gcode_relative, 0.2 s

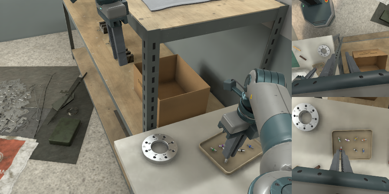R 698 121 898, -4 12 -99, 100 0 -4, 8. L 480 415 1098, 9 -10 -99, 0 99 -10, 40. Camera 280 -255 1518, 30 71 -63, 92 -39 0

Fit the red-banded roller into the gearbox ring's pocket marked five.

T1 G91 G1 X-38.7 Y11.5 Z3.1 A10.2 B2.3 C7.0 S0.0
T2 G91 G1 X-4.3 Y-42.1 Z-22.1 A-3.4 B-2.8 C0.2 S22.0
